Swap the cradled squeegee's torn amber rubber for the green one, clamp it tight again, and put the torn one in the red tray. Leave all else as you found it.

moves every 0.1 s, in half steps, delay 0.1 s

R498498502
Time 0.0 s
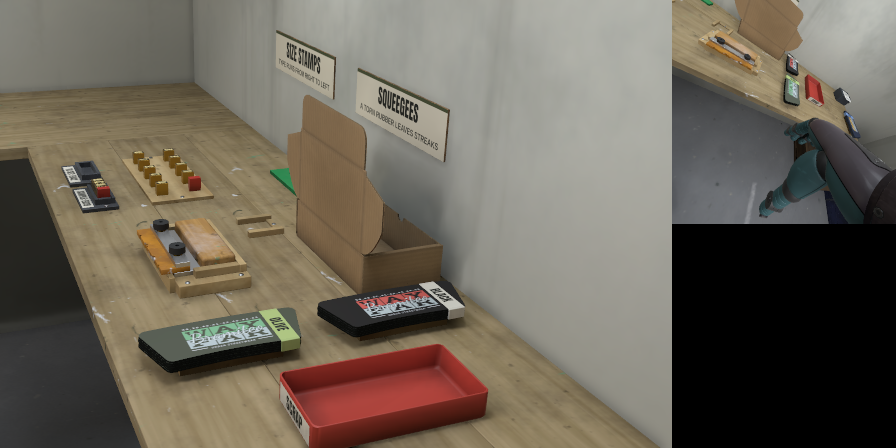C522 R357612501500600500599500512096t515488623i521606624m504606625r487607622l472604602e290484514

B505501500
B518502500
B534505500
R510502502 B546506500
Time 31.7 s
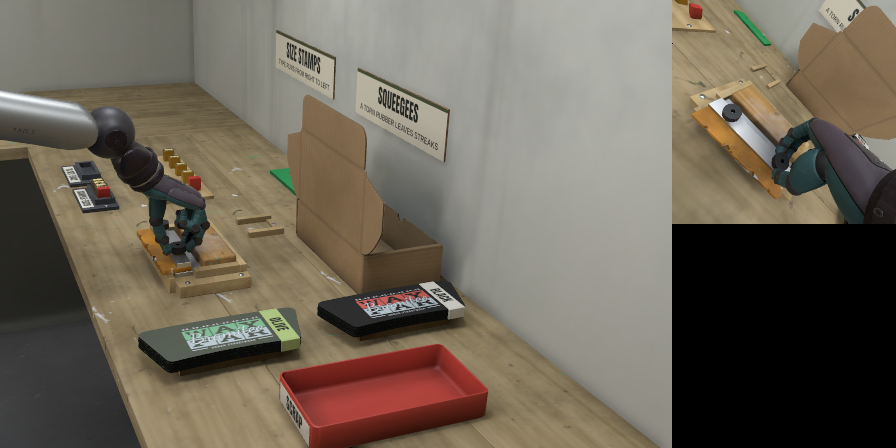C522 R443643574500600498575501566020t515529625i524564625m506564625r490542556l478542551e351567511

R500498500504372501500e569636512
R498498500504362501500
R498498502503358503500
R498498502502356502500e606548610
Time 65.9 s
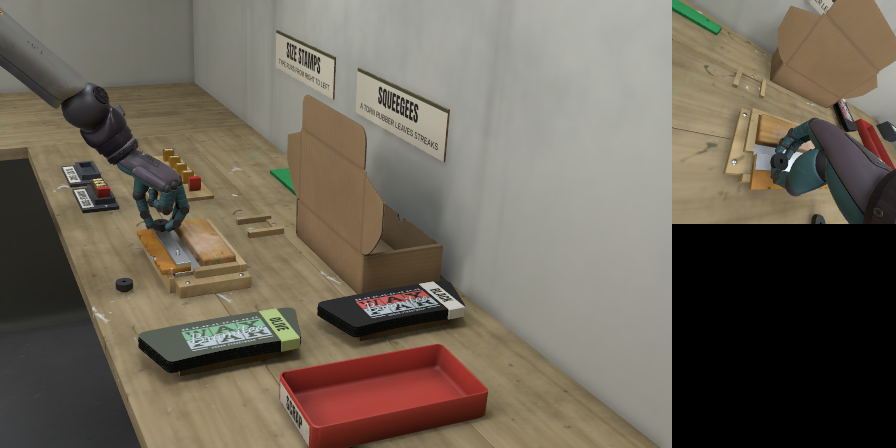C522 R432644599499600499600501510019t516529624i524564626m506562625r490542556l478542551e350531560

R498500500502414498500
R498498498502412498500e530652306
R498496498504408499500
R498496498504400501500
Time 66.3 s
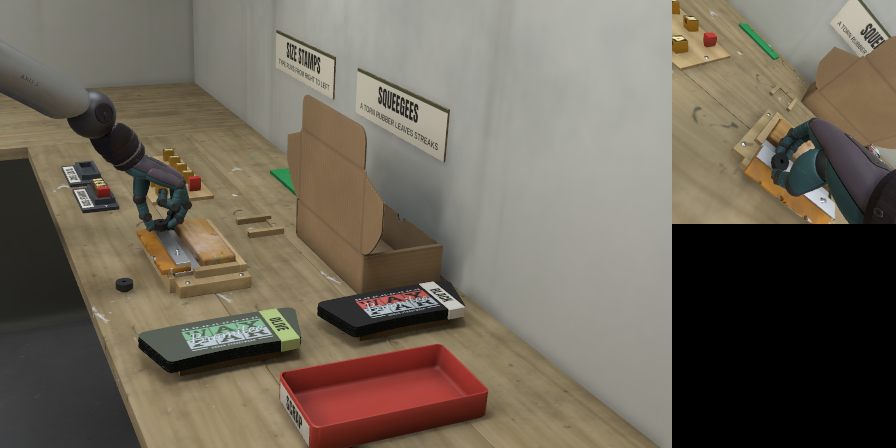C522 R432644599500600498583501556019t515529624i524564626m506563624r490543556l478542551e354547532

R498496498504392501500
R498496498502378500500t502511497i499490497m500497499e560680462
R497496497502364500500t502509498i499491498
R497498497502352500500t502510497i498490497
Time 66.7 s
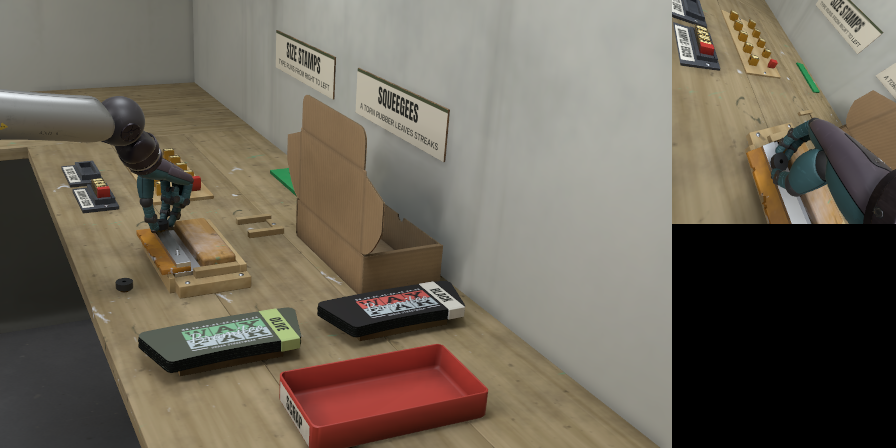C522 R432644599500600499536501593020t516529624i524564626m506563624r490543556l478542551e361577514

R497498497502346500500t502512497i498489497m500496499e599580598
R496498499502344500500t501509498i498490497m500497499
R496498499500346502500t501510498i498489497m500496499
R496498499500380502500t501511497i498488496m500495498e564510617
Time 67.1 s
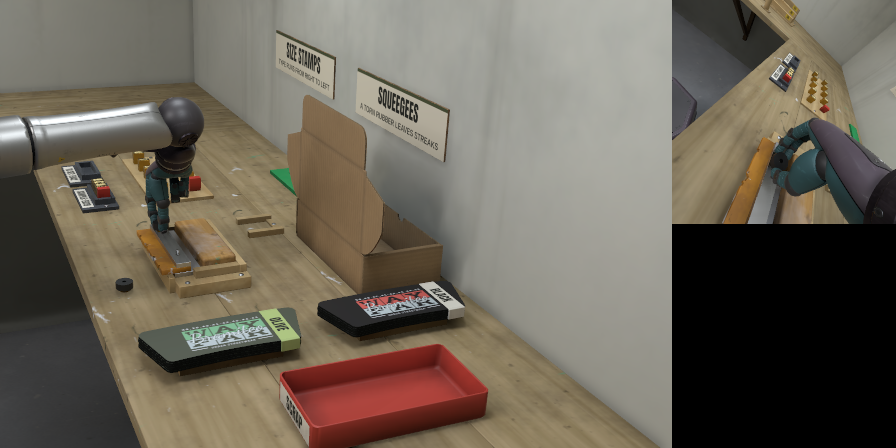C522 R433644599501600500454500589020t516529624i524565626m506563625r490543556l478542551e376593526

R497496497500428502500t501513496
R497496497500468502500
Rt502512497m500496499
Rt502513496m500495498
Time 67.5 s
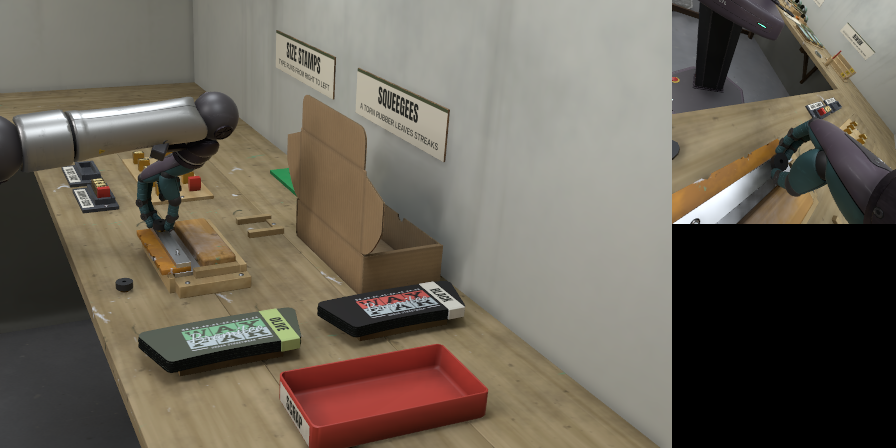C522 R432644599500600501415500553019t516529624i524564626m506563625r490543556l478542551e384594540

hold
Rt502509498i499492498m500497499
R497498497500504500500t500502500i500498500m500499500
R497498497500520500500t500499500i500502500m500502500
R498498498498562498500t500497500i500504500m500504500
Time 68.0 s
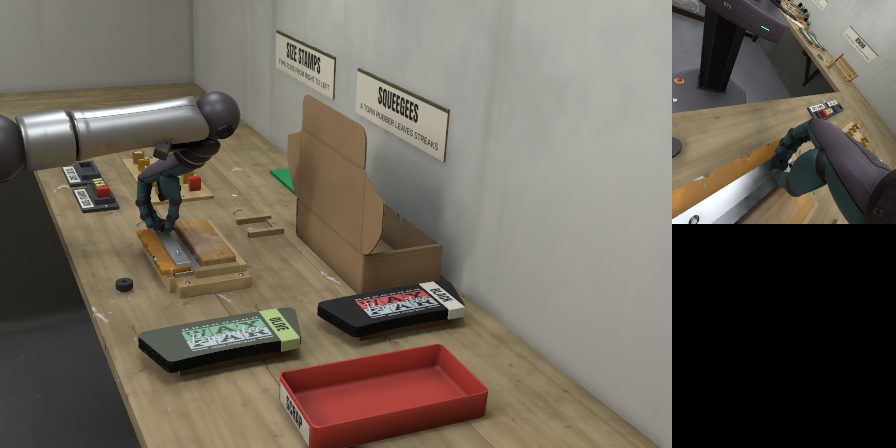C522 R432644599500600500415499552021t515528624i524564626m506563625r490543556l478542551e384594541

R498498498498604498500t500496500i500504500m500504500e447498400
R497498497500636500500i500503500m500503500
R496496499502648500500t500499500
R498496500504652501500e404442392
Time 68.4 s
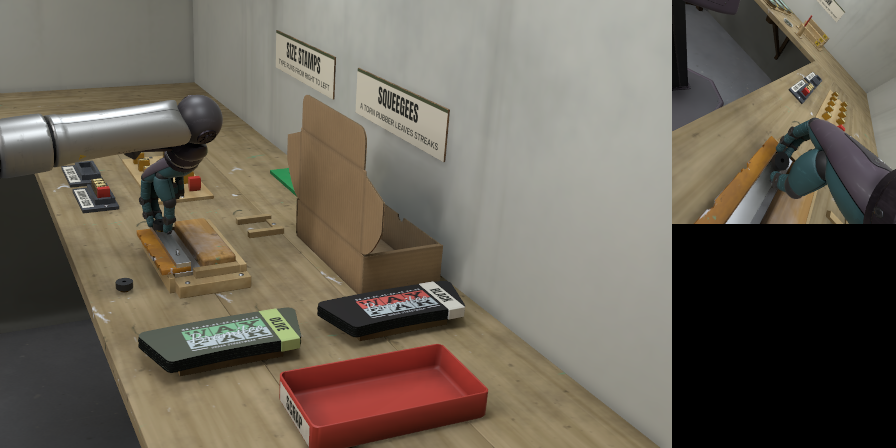C522 R432644599501600499447501585029t515524625i524569626m506567625r490543556l478542551e377593528

R496496501504650499500
R496496501504640499500m500501500r500498502l500499502e415380458
R493498503505630497500r500499504l501498503
R495500503504618499500r500497504l501498505e443328553
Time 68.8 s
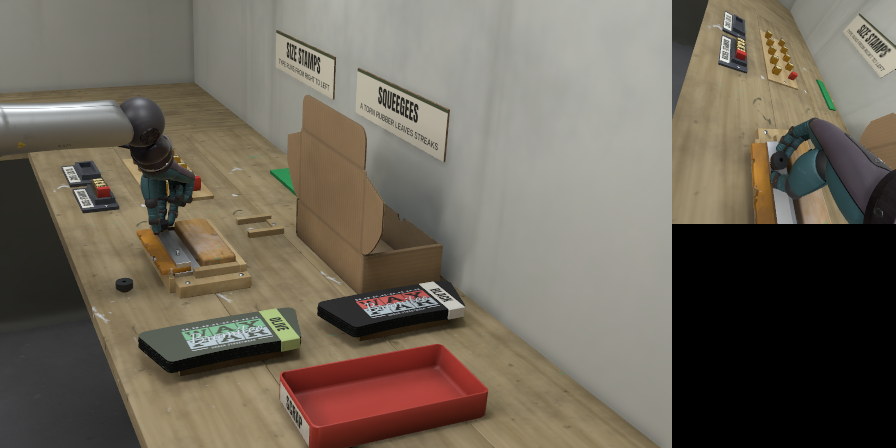C522 R433643598500600498528502596029t515524625i524569626m506568625r490543556l478541551e363580514

R495500503502606498500r500499505l500499503
R496500501502598498500l500500502
R496498501502592498500r500500504l500500502e464332685
R496494499503590497500r500500502e465364699
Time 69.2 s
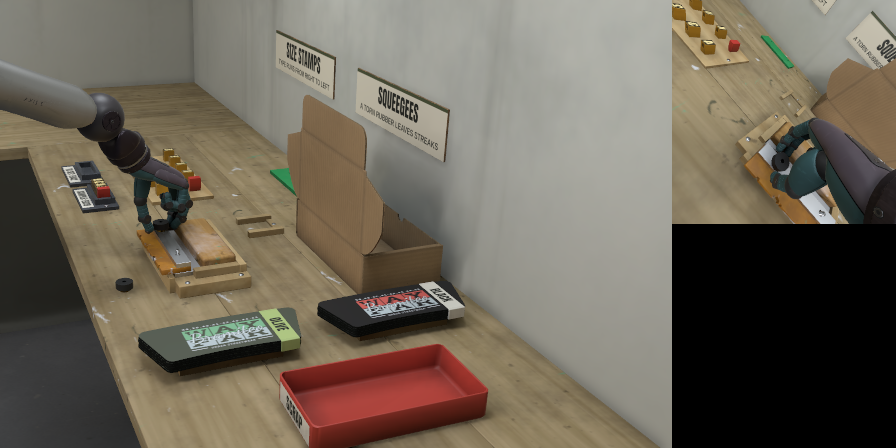C522 R432644599499600499580502560030t515524625i524569626m506569625r490541562l478539556e355551528

R498490498503590497500r500500502l500500502
R500488498501592496500r500500502e477440655
R500490498500608498500l501500502e494472626
R501494496500628498500e518498602
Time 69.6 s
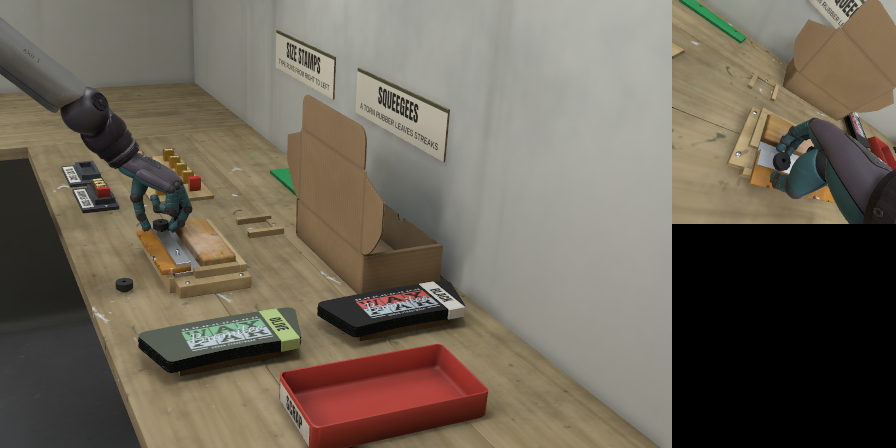C522 R432644599499600500599501514030t515524625i524569626m506569625r490540565l478539558e350532558

R500496498498644498500
R498498498498650500500
R496500499498652502500
R494502499500652502500t500501500e576566564
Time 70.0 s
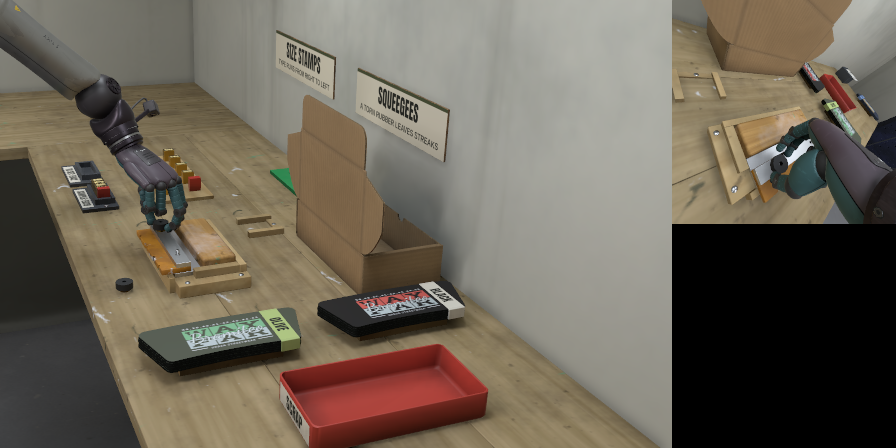C522 R433643599501600501581500442030t515524625i524569626m506569625r490540566l479539560e354533574

R492504500499652504500
R492504500499652504500
R492504500499652504500e578592534
R492504500501648504500e574592519
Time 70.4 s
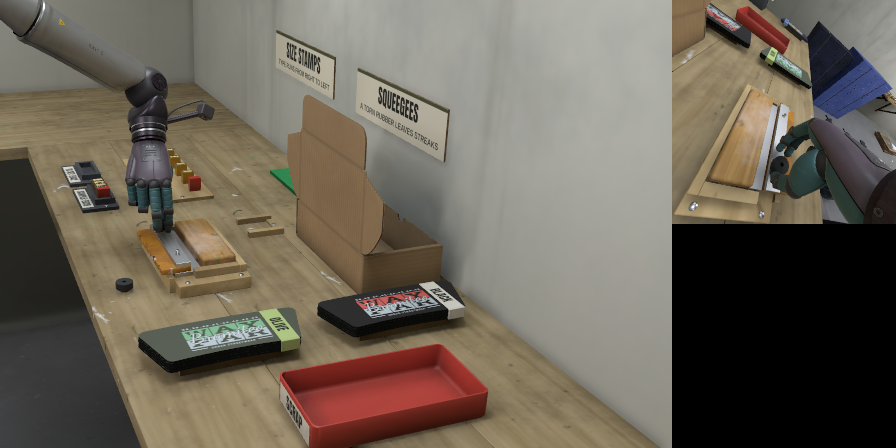C522 R433643599502600501508501400030t515524625i524569626m506569625r490540566l479539560e365543584

R492504500501608504500
R494504501501562504500
R494502501
hold
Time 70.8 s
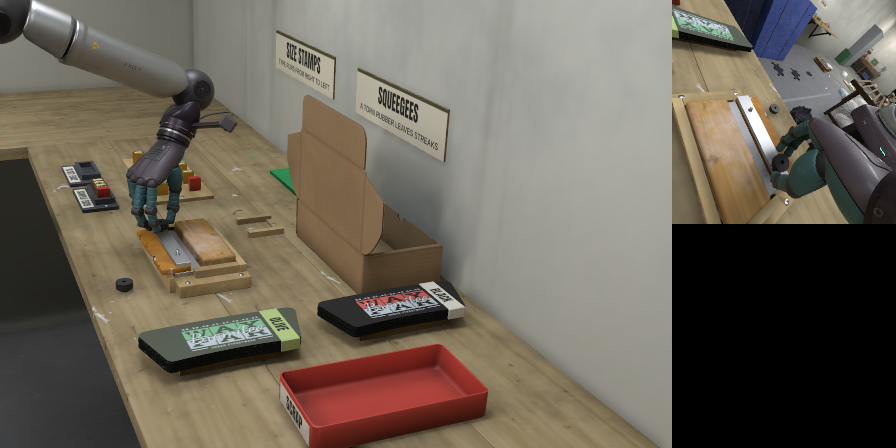C522 R432643599501600500445500417029t515525625i524569626m506569625r490540566l479539560e374554587

R497500497502502502500
hold
hold
R498500498502498500500t500506500i500493500m500495500
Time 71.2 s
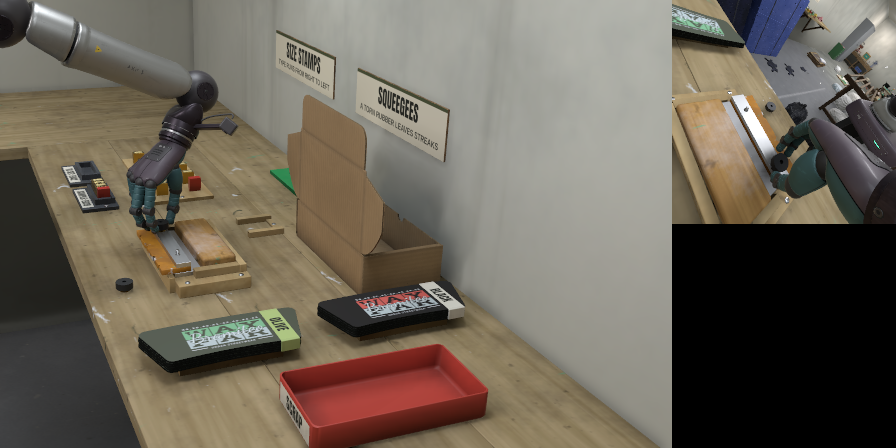C522 R432643599500600500442500419029t515525625i524569626m506569625r490540566l479539560e374555587

R498500498502494500500
R497500497500478500500t500506500i500493499m500495500
R497500497500456500500t500500499i500498499m500495500
R496500499500420500500t501506499i499495499m500499500
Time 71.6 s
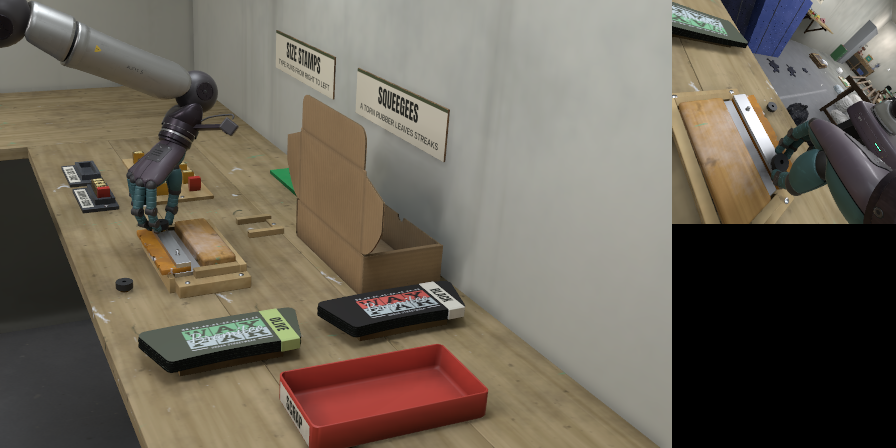C522 R432643599500600501444500417022t515527625i524564626m506565625r490540566l479539560e374555586

R498500500500388500500t501512497i499493499m500498499r500500498l500500498e452438485
R498498500500366500500t500516496i499492498m500497498r500500497
R498498498500358500500m500495498l501500497
R498498498500356498500t500516495i498491497m500495498r500500497e432428450
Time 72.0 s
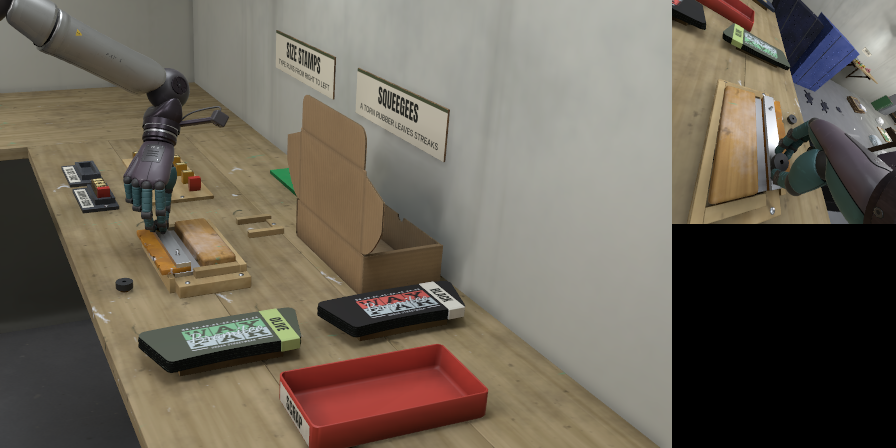C522 R432644599500600501497501400020t516528625i525563626m506563625r491540564l479539558e367546585

R497498497500356498500r499500497l501500498
R496498499500354498500i498492498l500500498
R496498499500356498500r500500497l500500498e440456429
R496498499500366498500
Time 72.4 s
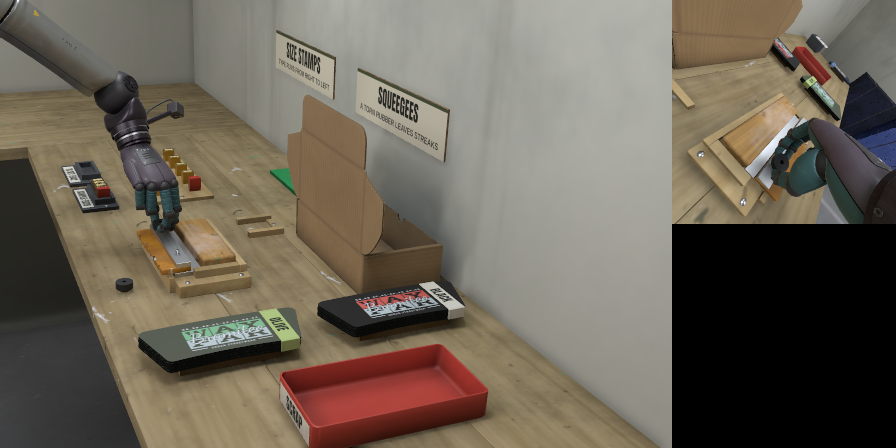C522 R432644599499600501572501430019t515528624i524562626m506563625r490540561l479540555e356534576

R497498497500376498500r500501497l500501498
R497498497502388500500
R497500497502398500500e501524379
R497500497502406498500t500514496m500494497r500501498l500501498
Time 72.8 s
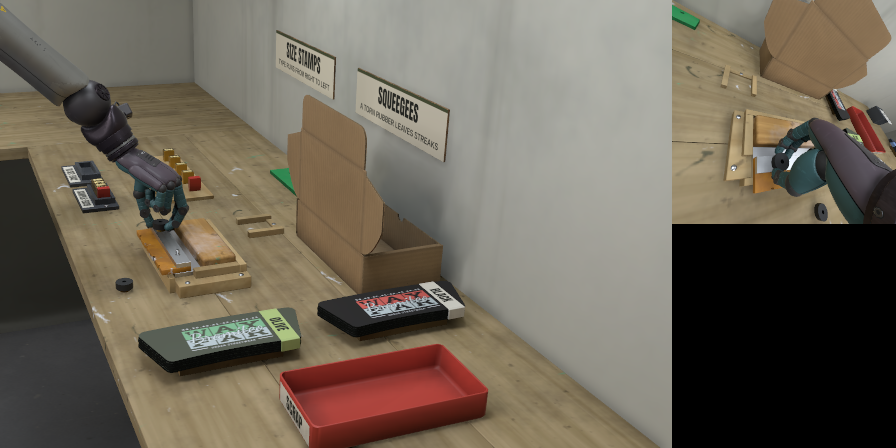C522 R432644599499600500600501497019t515530624i524564626m506564625r490541558l479540553e349531564

R498500498502410498500
R498500498502410498500
R501498496504408499500t502513497i498490497m500492498r499502499e534676296
R501496496504402501500
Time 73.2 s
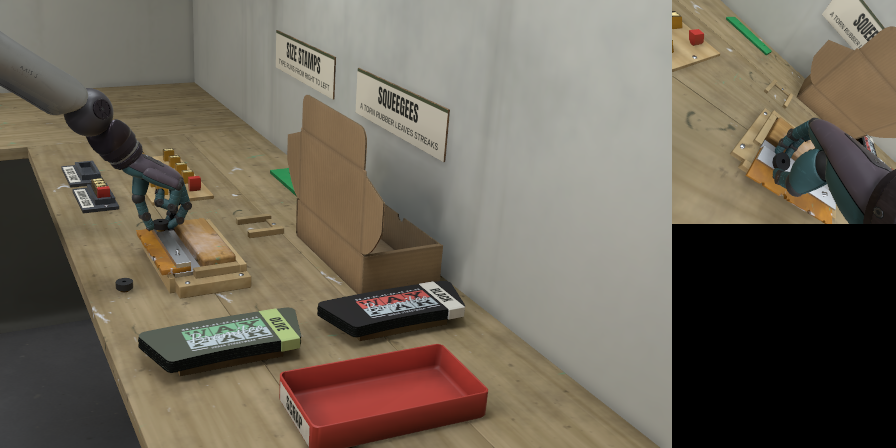C522 R432644599499600499587501549019t513530624i524563626m506565624r490542556l478541551e353542537

R501496496504394501500
R499496496504384501500
R499496496504372501500e566672482
R498498498504362501500
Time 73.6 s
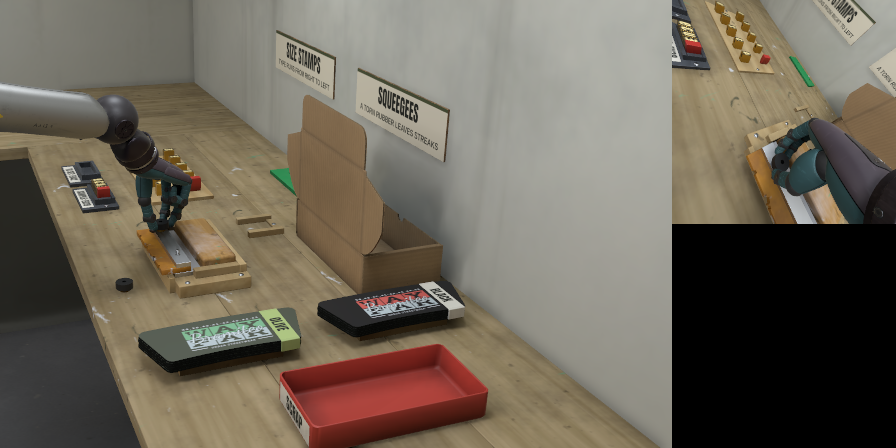C522 R432644599500600499553501585019t515529625i524563626m506563625r490543556l478541551e360573514

R498498498504356501500
R497498497502354500500e594564601
R496498499502354500500
R498498500500356502500
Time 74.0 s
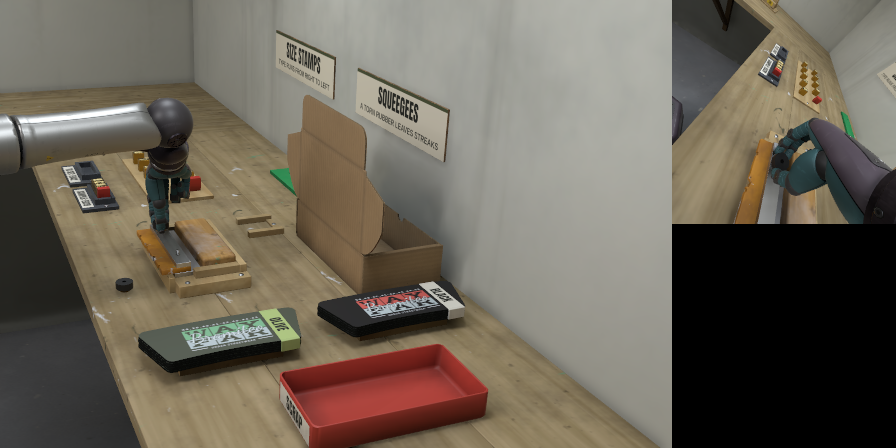C522 R432644599501600500468500595019t515529625i524563626m506564625r490543556l478541551e373592522

R498496500500392502500e560514608
R498496500500438502500
hold
R496498499500492502500
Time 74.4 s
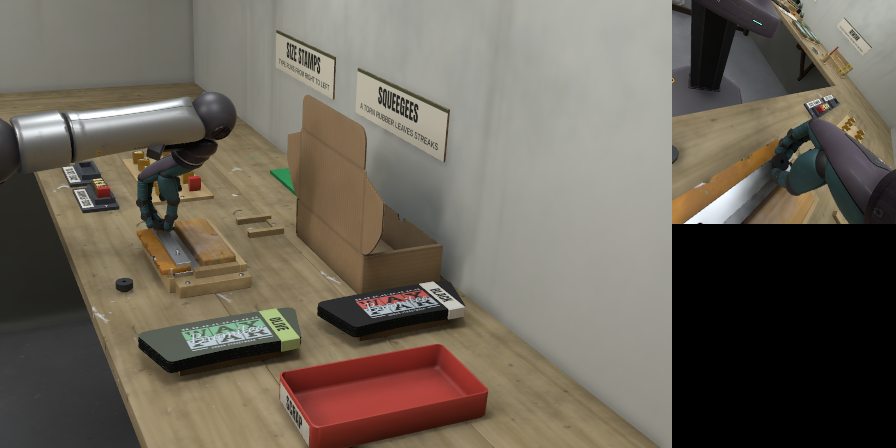C522 R432643599500600501417500555019t515529625i524563626m506564625r490543556l478541551e383595539

hold
hold
hold
R498498500500502500500t500509498i499495499m500497499
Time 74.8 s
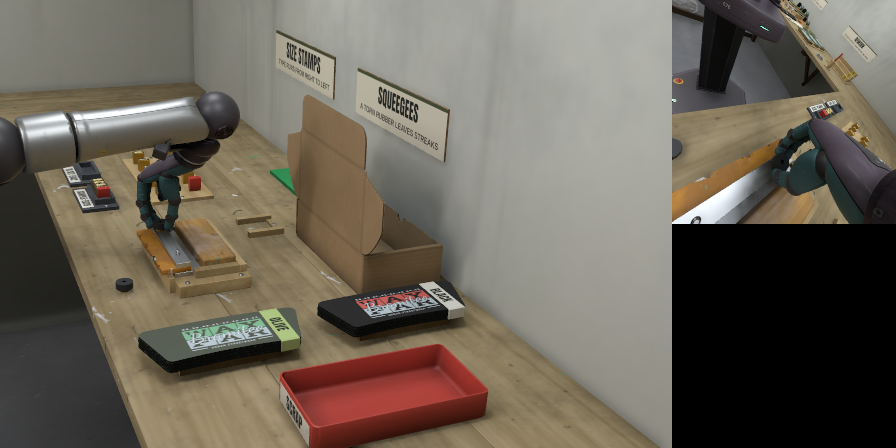C522 R432643599499600500415499552019t515529625i524563626m506564625r490543556l478541551e384595540

R498498500500512500500t500502500i500499500m500499500
R498498498500552498500t500498500i500502500m500502500
R498498498500596498500t500496500i500504500m500504500
R498498498500630500500t501495499i499508499m500506499r500499501l500499501e429484381
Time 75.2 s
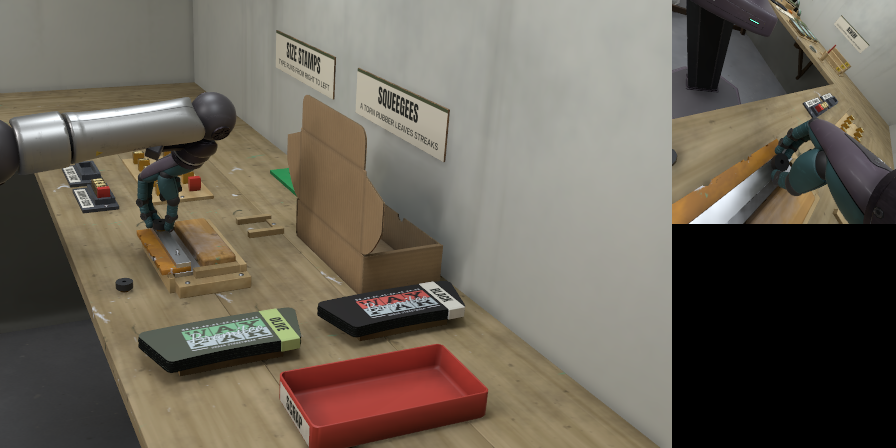C522 R432643599500600500424500565023t514527625i525565626m506565625r490543556l478541551e383595538

R498498500502644500500t501497500i499506499m500505500r500499502l501498503
R498496500502650500500t500499499i500502499m500501500r500498506l501498505e406450390
R496496499502650500500t500501500i500499500r500499504
R496496501504642499500r500499506
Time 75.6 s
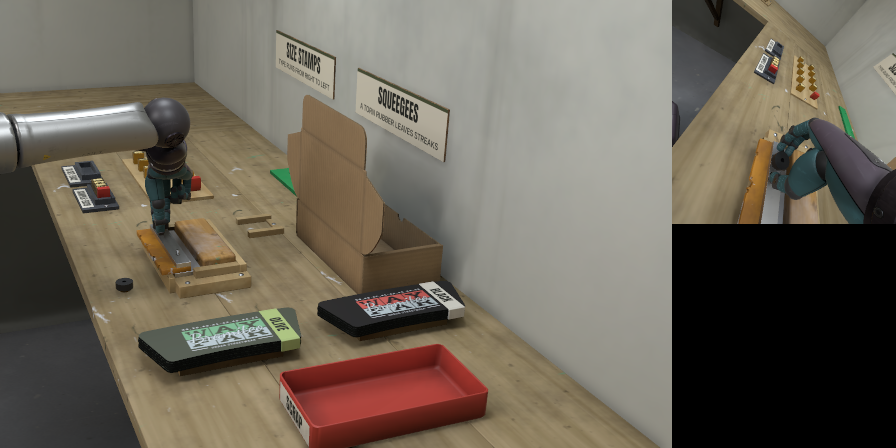C522 R432643598500600498494502600031t515524624i524570625m506570625r490541560l479539555e370590519

R496498501504634499500i500499500r500499505l500500502e427350498
R496500501502620498500r500499503
R496500501502608498500r500500502l500500502
R498500502500598498500
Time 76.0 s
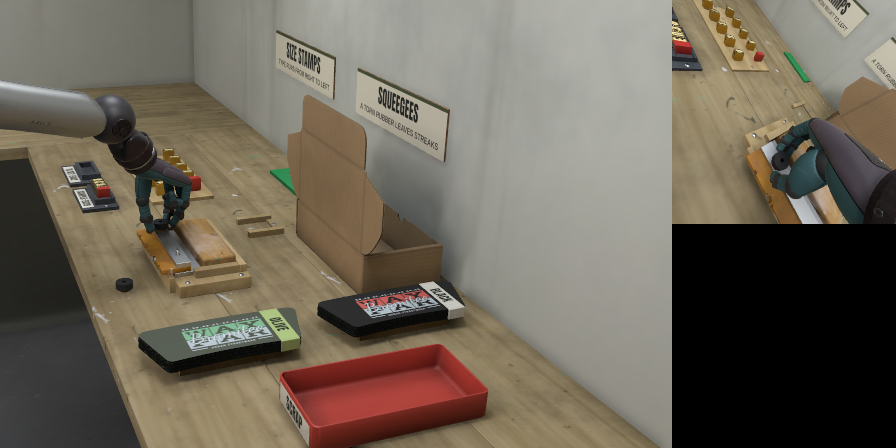C522 R432644599499600499564502577030t515524624i524569625m506569625r490540565l478539557e358567516

R498498502500594498500l501500502e465330683
R498494500500592498500
R498490498502592498500
R500488498501596496500e475434663
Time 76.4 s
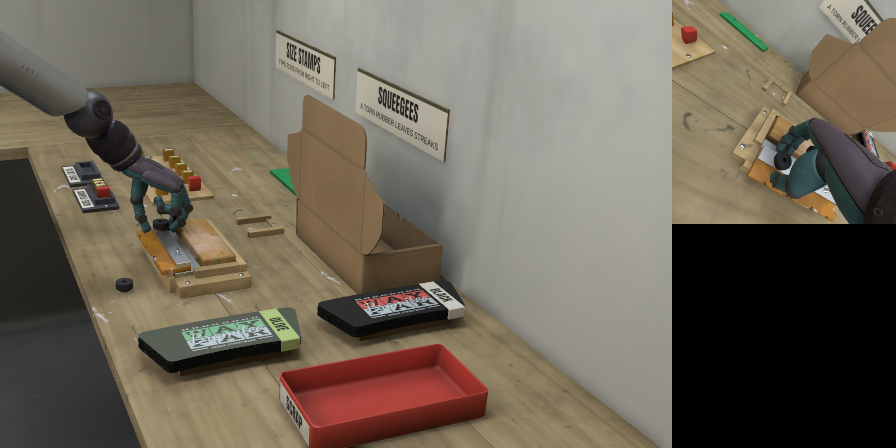C522 R432645599498600499594502533030t515524624i524569625m506569625r490540566l479539559e352539543

R500490498500610498500
R503492497498630498500
R503496497498644498500
R500498498498650498500
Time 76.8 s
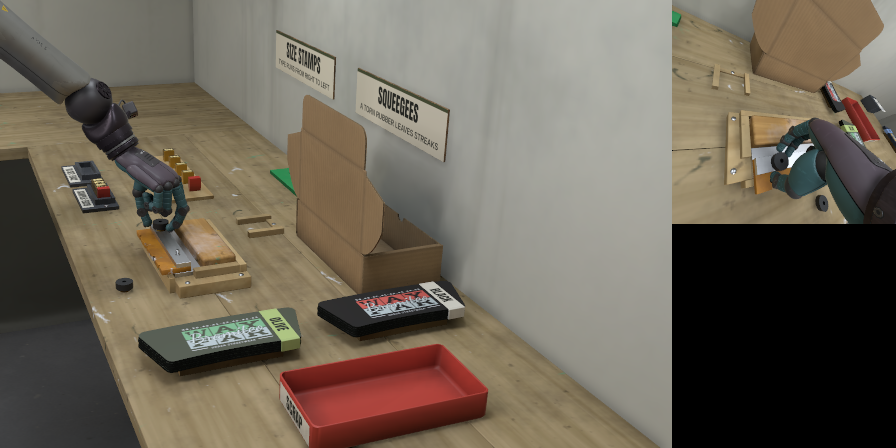C522 R432643599499600501595502470030t515524624i524569625m506569625r490540566l479539559e350531567

R496500499498652500500e568552573
R494502501498652502500
R494502501499652504500
R492504500499652506500e582586547
